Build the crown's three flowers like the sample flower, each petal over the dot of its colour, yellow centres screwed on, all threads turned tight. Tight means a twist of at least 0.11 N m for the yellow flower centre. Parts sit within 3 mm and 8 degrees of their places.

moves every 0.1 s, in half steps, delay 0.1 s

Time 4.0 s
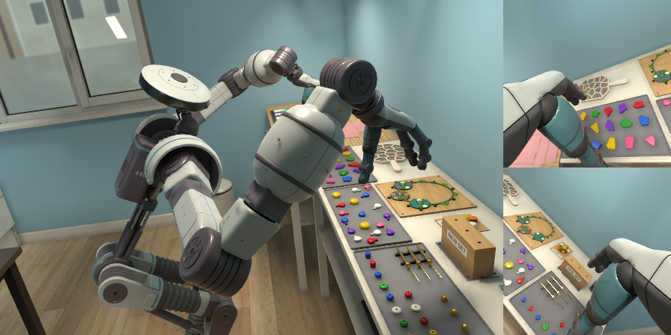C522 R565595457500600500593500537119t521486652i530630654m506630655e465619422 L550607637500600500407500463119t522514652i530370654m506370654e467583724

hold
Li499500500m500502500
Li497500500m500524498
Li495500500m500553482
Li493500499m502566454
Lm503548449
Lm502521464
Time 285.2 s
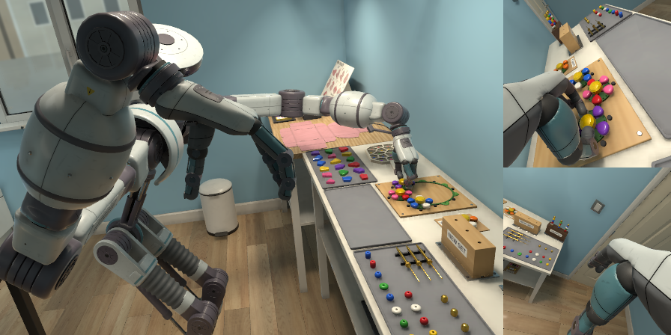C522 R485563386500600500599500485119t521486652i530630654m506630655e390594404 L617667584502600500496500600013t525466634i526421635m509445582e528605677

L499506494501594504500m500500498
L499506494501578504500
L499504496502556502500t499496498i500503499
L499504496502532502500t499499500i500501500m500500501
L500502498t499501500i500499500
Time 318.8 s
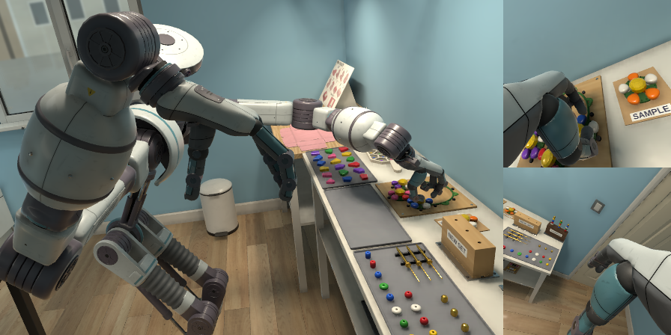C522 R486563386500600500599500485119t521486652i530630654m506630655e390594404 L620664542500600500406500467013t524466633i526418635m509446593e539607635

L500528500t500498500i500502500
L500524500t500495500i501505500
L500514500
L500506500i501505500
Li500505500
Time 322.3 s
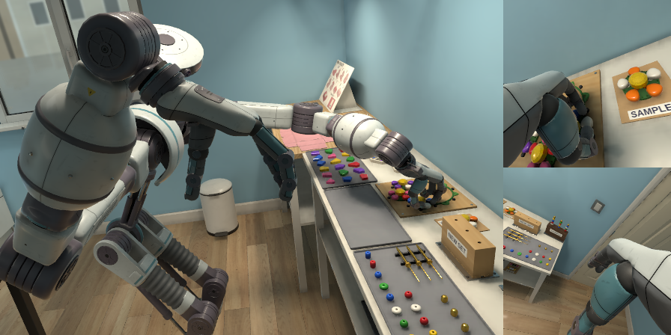C522 R486563386500600500599500485119t521486652i530630654m506630655e390594404 L620669542500600500408500461013t524465633i526418636m509445593e539611633

L500492500e502490502
L500482500e502484502
L500472500
L498470500500502500500t500501500
L496470501500514500500
L496470501500530500500
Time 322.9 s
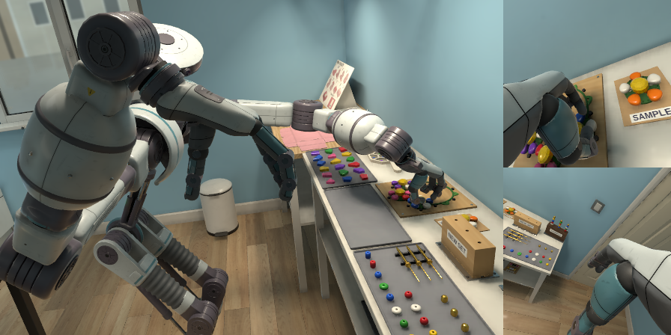C522 R486563386500600500599500485119t521486652i530630654m506630655e389594404 L620665542500600500408500461013t524465633i526418636m509445593e539608633

L491480502500550500500e499484557
L487492504500564502500
L485500505498574502500
L485500505498578502500e487500573
L485502505498580502500e487498567
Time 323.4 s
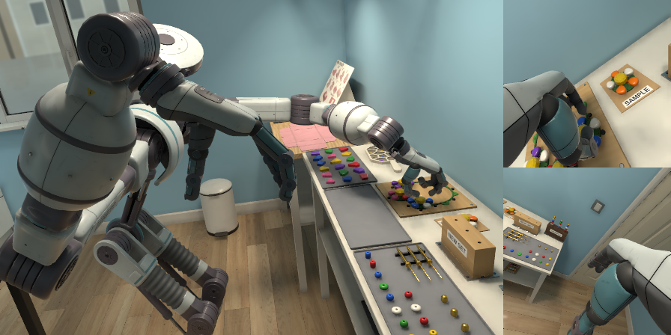C522 R485563386500600500599500485119t521486652i530630654m506630655e390594404 L617660542500600501400500507013t524466633i526418636m509445593e538605647

L485500503498578502500e487500555
L485500503498574502500e487504542
L487500504496566501500e493506525
L491510502496550501500
L493520503498534502500
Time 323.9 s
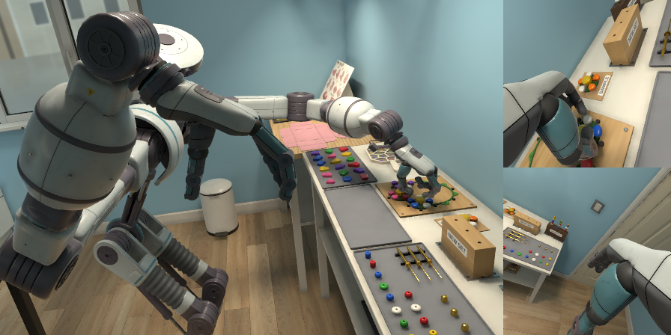C522 R486563386500600500599500485119t521486652i530630654m506630655e390594404 L613660543501600501427500568013t524466633i526418636m509445593e535605659

L496516501500518502500
L500506500
hold
hold
hold
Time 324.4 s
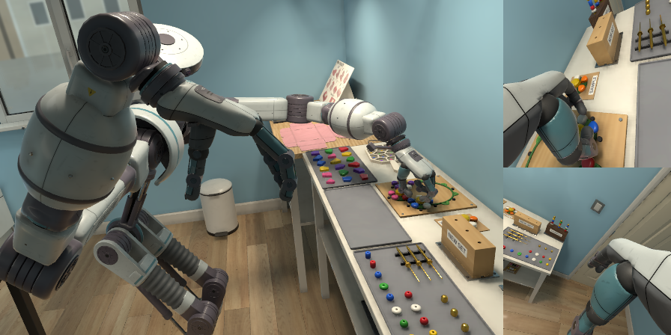C522 R486563386500600500599500485119t521486652i530630654m506630655e390594404 L612663544500600500438500579013t524466633i526418636m509445593e535607660

hold
L500502500500510500500
L500504500500516502500
L500508500500516502500
L500512500500512500500
L498520500
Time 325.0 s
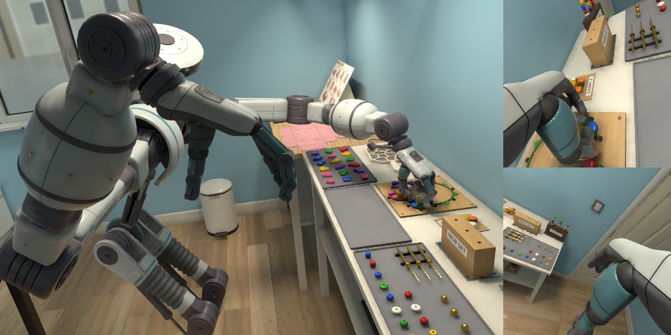C522 R486563386500600500599500485119t521486652i530630654m506630655e390594404 L612664543500600500445500584013t524466633i526418636m509445593e535608659

L498526500t500498500i500502500
L500524502t500495500i501506500
L502514502
L500506500i501506500
Lt500503500i501506500
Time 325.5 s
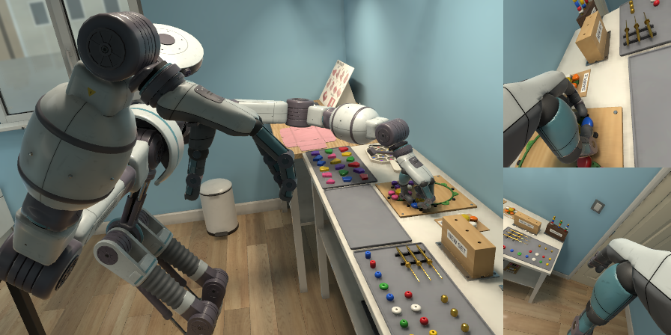C522 R486563386500600500599500485119t521486652i530630654m506630655e390594404 L612669544500600500447500585007t524462633i526423636m509445593e534611659

Li500505500
Lt500500499i500501499
Lt500495498i500501498m500500497
Lt501492497i501503497m500501496
Li501505497
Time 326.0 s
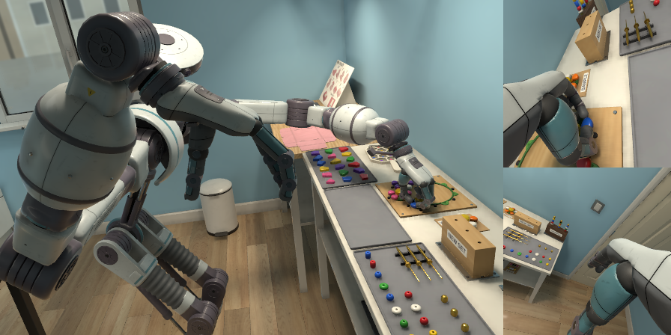C522 R486563386500600500599500485119t521486652i530630654m506630655e390594404 L612669543500600500447500585007t524464633i527427635m509445592e534611659

Lt501492497i501507497m500500496
Lm500500496
Lm500500496
Lm500500496
L502500500500490500500t501494498i501505498m500500496
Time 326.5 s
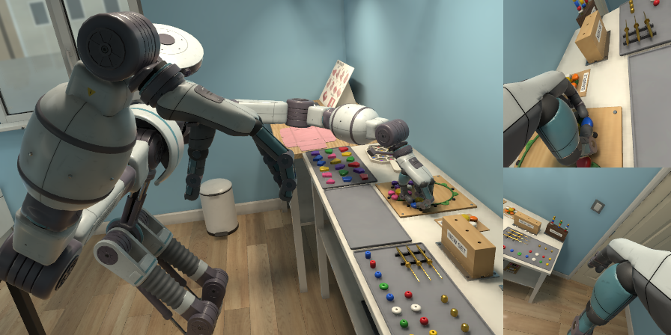C522 R486563386500600500599500485119t521486652i530630654m506630655e390594404 L612669543500600500447500585006t524463633i527426635m509446585e534611659

L502500498500480500500t501496499i501504499m500500496e502490502
L503500496500476500500t501496499m500499498
L503500496500478500500
L502502498500486500500
L500502498t501496499i500503499
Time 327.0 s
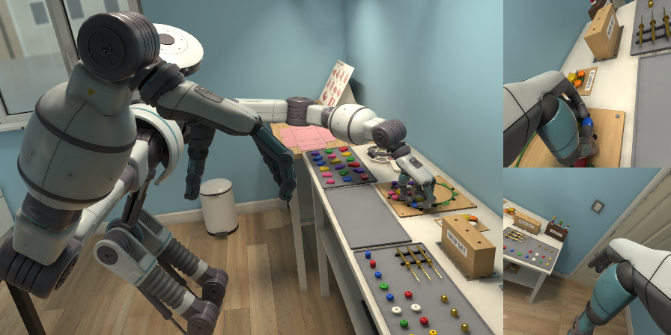C522 R486563386500600500599500485119t521486652i530630654m506630655e390594404 L613669543500600500435500576006t523463633i527427636m509445581e534610659

Lt500499500i500501500
Lt500501500i500499500
hold
Lt500501500i500498500
Lt500502500i500498500
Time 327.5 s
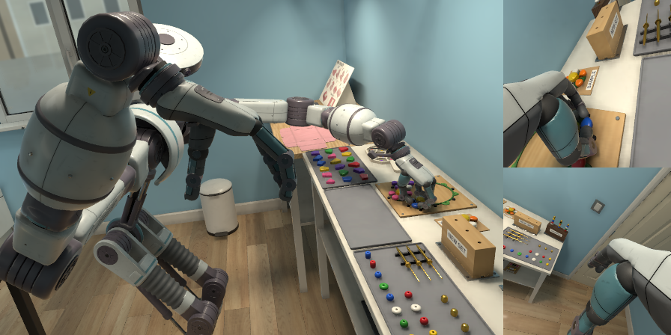C522 R486563386500600500599500485119t521486652i530630654m506630655e389594404 L613669543500600500433500575008t523464633i527426636m509445581e534610659

Lt500504500i499496500
Lt500504500i499494500m500501504
Lt501501500i499494500m500501507
Lt501498500m500501509
Lt501497500m500500507
Lm500500505
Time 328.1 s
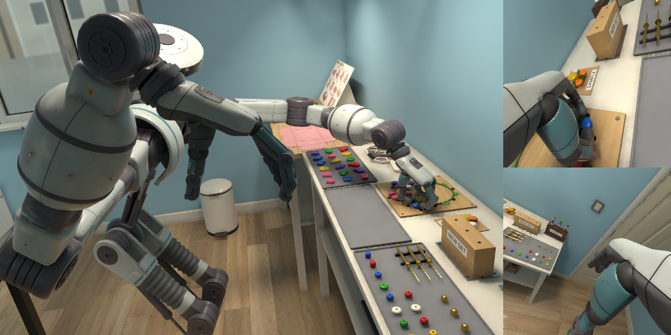C522 R486563386500600500599500485119t521486652i530630654m506630655e390594404 L613669543500600500433500575014t524467634i526419636m509446587e534610659

hold
hold
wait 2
L500490500
L500482500
L500474500
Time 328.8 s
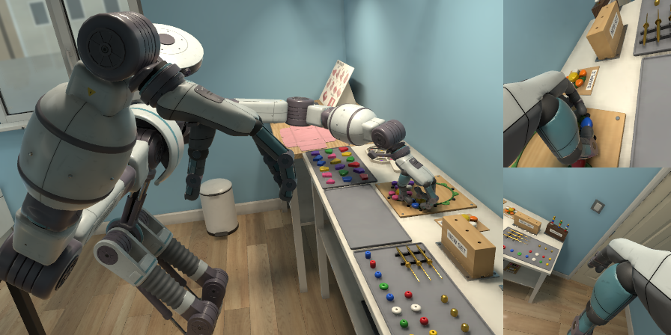C522 R486563386500600500599500485119t521486652i530630654m506630655e390594404 L613669543500600500433500575012t524465633i526418636m509446592e534610659

L502472502500496500500t500502500i500498500
L514468513500484500500t500505500i499495500e503478507
L524472525500472500500t500504500e502476511
L526486532500466500500e500484510
L523502527500470500500
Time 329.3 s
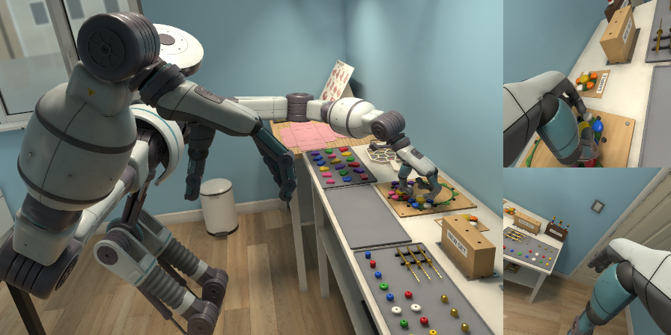C522 R486563386500600500599500485119t521486652i530630654m506630655e390594404 L615661546500600500426500567018t524469633i525414636m509446592e535605661

L515508515500482498500i500500499
hold
hold
hold
hold
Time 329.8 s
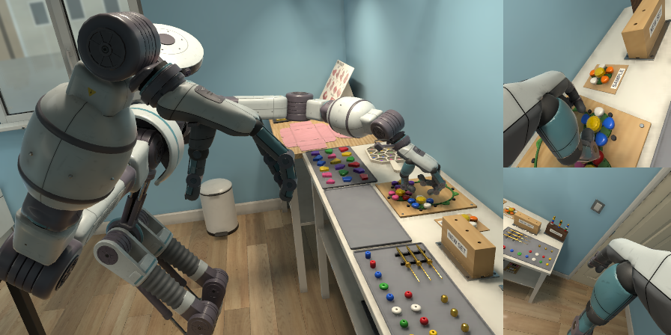C522 R486563386500600500599500485119t521486652i530630654m506630655e390594404 L619662549500600500417500556019t524469633i525414635m509446592e535605661

L499502496500482500500
L498504491500462500500
L498510491500454500500
L499514496502456500500e507500473
L498518500502472500500
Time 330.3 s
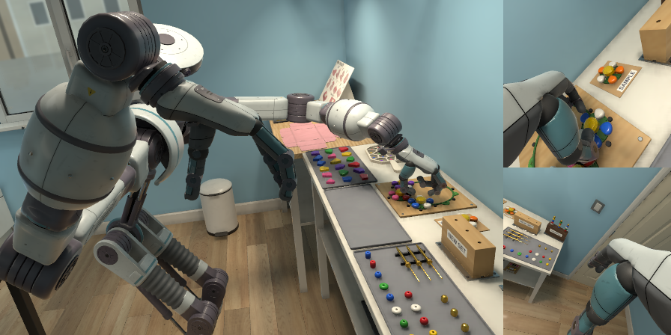C522 R486563386500600500599500485119t521486652i530630654m506630655e390594404 L618663548500600499406500533019t524470633i525414635m509446592e535606659

L500518500t500498500i500501500
L500518502
L500512500t500496499i500503499m500500498
L500504500t500501500i500500501m500499501
Lt500499499i500502499m500499500
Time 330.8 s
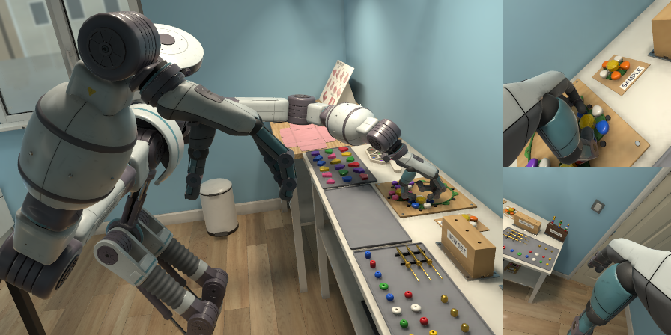C522 R486563386500600500599500485119t521486652i530630654m506630655e390594404 L618667548500600500403500525015t524467633i525416635m509446591e536607656

Lt500501500i500500501m500500501
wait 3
L500502500t500497500i500504499
Lt500495500i501506499
L500502500500502500500i501505500
L502500500500508500500t500502500i500500501
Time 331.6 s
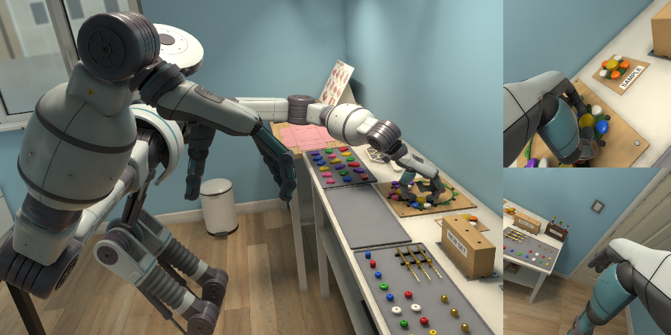C522 R486563386500600500599500485119t521486652i530630654m506630655e390594404 L618667548500600500403500525013t524466633i526419635m509446592e536608656

L502502500500518500500t500498499i500503499m500500499
L502502500500530500500m500500497
L500502500500542500500t500497499i500504498m500500496
L502502500498552502500t500497499i501504499
L502502500498560502500t500497499m500500498e498496512
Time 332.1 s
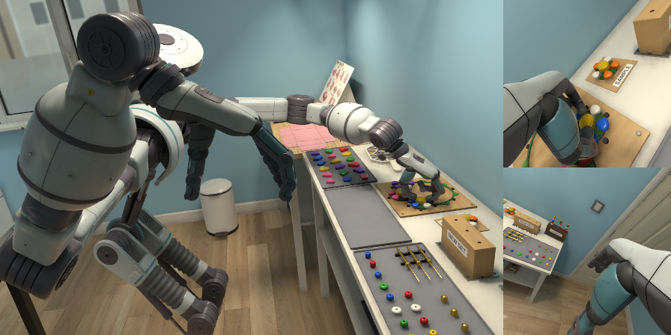C522 R485563386500600500599500485119t521486652i530630654m506630655e390594404 L618667548500600501411500545012t524465633i526420635m509446590e535608659

L502502498498560502500m500500498
L501504496500552500500
L501504496500542502500
L500504498500530502500t499495498m500500499
L500504500500520502500
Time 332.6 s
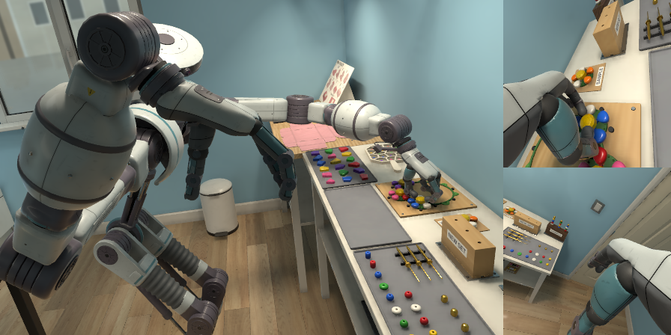C522 R485563386500600500599500485119t521486652i530630654m506630655e390594404 L619667548500600500441500581012t525466634i526421635m509446587e535608659

Lt499494498i501504499m500500498
L500504498500504500500t499493497i500505498m500500497
Lt500492497i501506498
hold
Lt499491497i501507498m500499498
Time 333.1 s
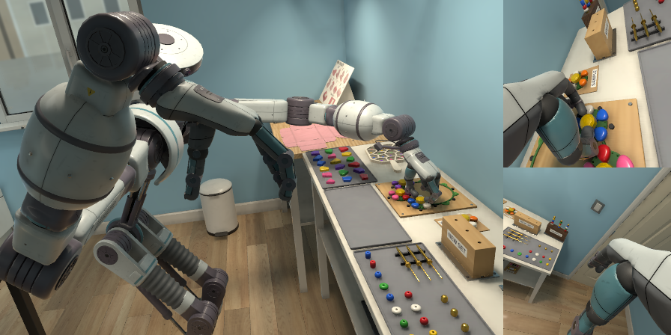C522 R485563386500600500599500485119t521486652i530630654m506630655e390594404 L619667548500600500449500586012t525466633i526421635m509446583e535609658

hold
Lt499490496i501508497m500499498
hold
L500504500500502502500t500489495i502509496m500500498
L500504498500518502500
L500504498500534500500
L499504496502542500500
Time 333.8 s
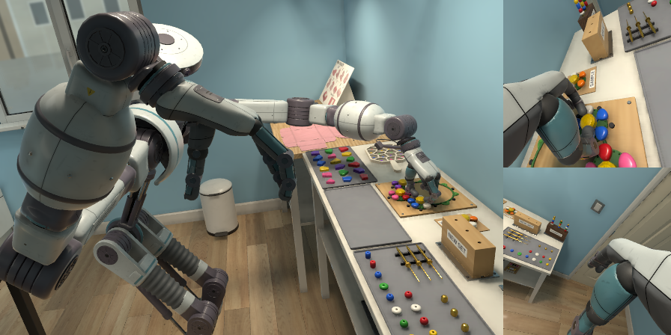C522 R485563386500600500599500485119t521486652i530630654m506630655e390594404 L619667548500600500457500590012t526466634i526421635m509445580e535610657

L499504496502540502500m500499499e507504465
L499504496500526502500
hold
hold
hold
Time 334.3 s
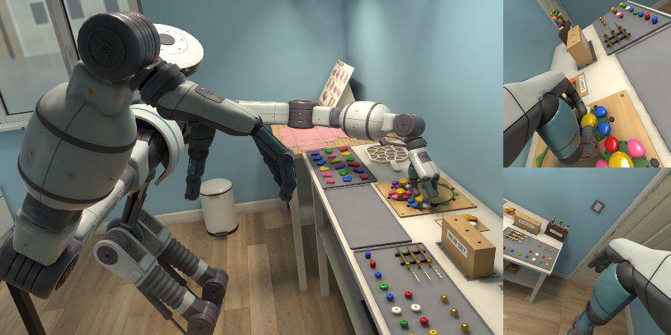C522 R486563386500600500599500485119t521486652i530630654m506630655e390594404 L619667548500600499478501597013t527466633i526421635m509444579e536611652

hold
L494502499502496500500t498492497i501507498
L494502499502490500500t499497499i500502499
L494500499502488500500t501500500i500499500
L496498499502490500500t501501500
L496498499500494500500t501502500i500499500
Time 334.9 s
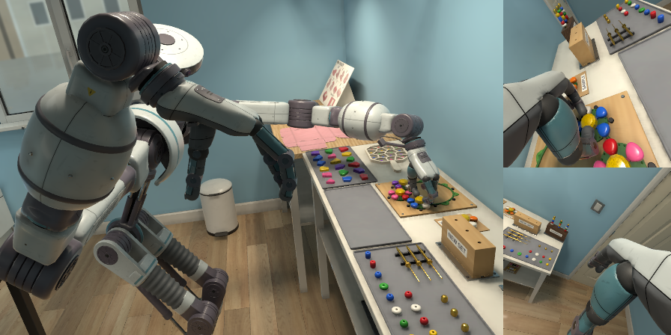C522 R486563386500600500599500485119t521486652i530630654m506630655e390594404 L619667548500600500472500596013t525466634i526421635m509444579e536611654

Li500498500
Lt501504500i500496500
Lt499503500i499495500m500501506
Li499496500m500502509
Lm500502509
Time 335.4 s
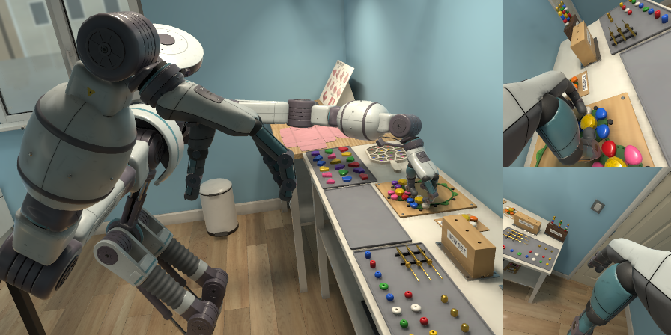C522 R485563386500600500599500485119t521486652i530630654m506630655e390594404 L618666548500600500470500595019t526470634i526416635m509444580e535611655

Lt499500499i500499500m500500507
L500494500m500500505
L500488500
L502478500
L500476500
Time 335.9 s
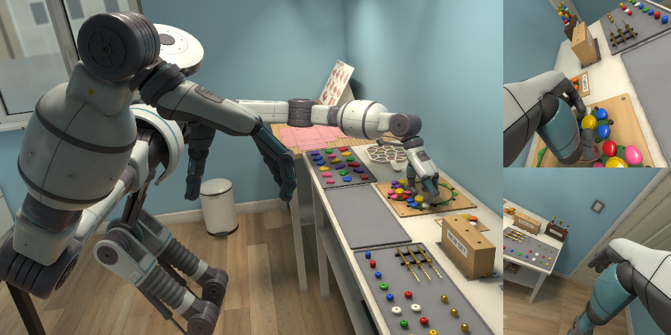C522 R486563386500600500599500485119t521486652i530630654m506630655e390594404 L618665548500600500470500595020t525470633i525414635m509446592e535610655

L496476501
L487480504
L474474509
L456468514500502500500e491480543
L437462520e486476560
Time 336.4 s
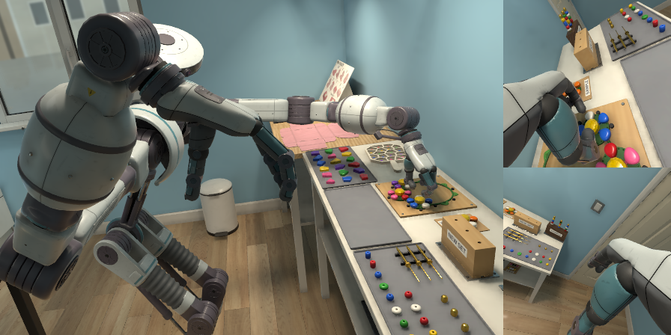C522 R486563386500600500599500485119t521486652i530630654m506630655e390594404 L616659549500600500470500595020t525470633i525414635m509446592e535608658

L424460524e483478566
L411460527500502502500e478484571
L402460529e473484574
L393460534e468482577
L387460536500502502500e464480576
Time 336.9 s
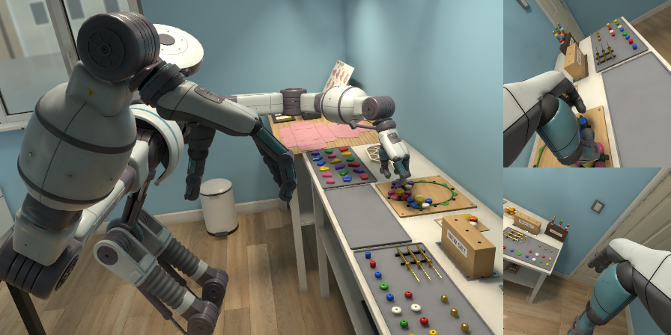C522 R486563386500600500599500485119t521486652i530630654m506630655e390594404 L595649555501600500471500596020t525470633i525414635m509446592e530602676

L387462536e464482570
L396466532e465484560
L418474524e473488545
L442482517e482488529
L470494508501502504500
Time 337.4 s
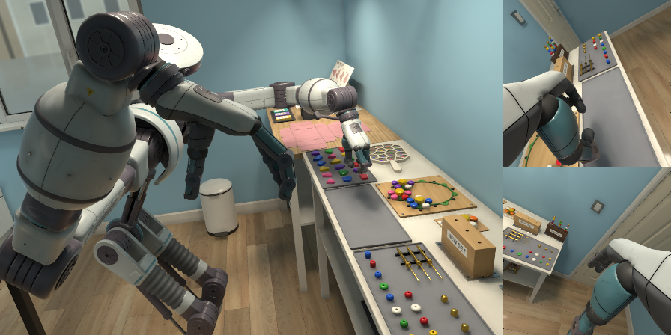C522 R485563386500600500599500485119t521486652i530630654m506630655e389594404 L568640563501600500472501596020t525470633i525414635m509446592e520598694

L491498502
hold
hold
hold
hold
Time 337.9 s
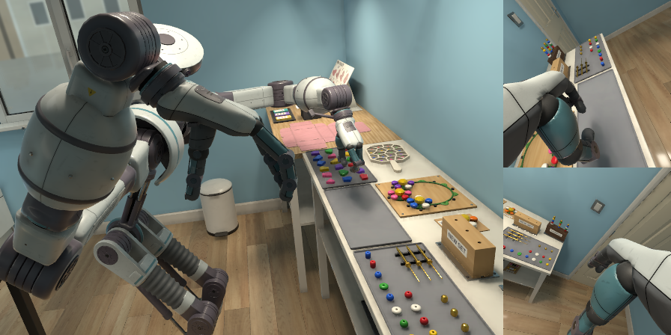C522 R486563386500600500599500485119t521486652i530630654m506630655e390594404 L564639564500600500473500596020t525470633i525414635m509446592e519597695

hold
hold
hold
hold
hold
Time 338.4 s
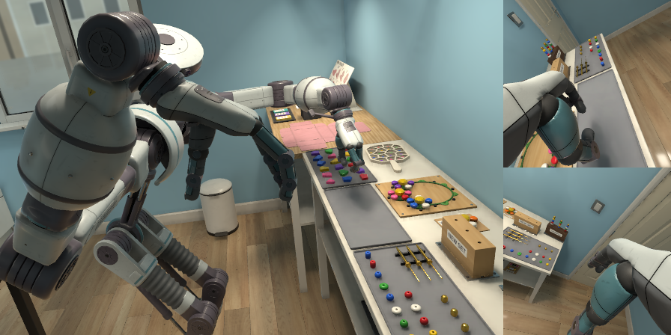C522 R486563386500600500599500485119t521486652i530630654m506630655e390594404 L564639564500600500473500596020t525470633i525414635m509446592e519597695

hold
hold
hold
hold
hold
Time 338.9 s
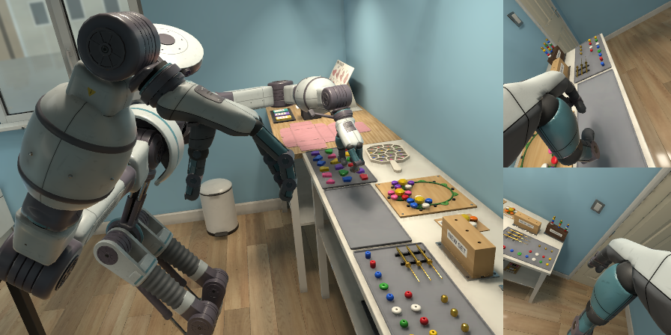C522 R486563386500600500599500485119t521486652i530630654m506630655e390594404 L564639564500600500473500596020t525470633i525414635m509446592e519597695

done
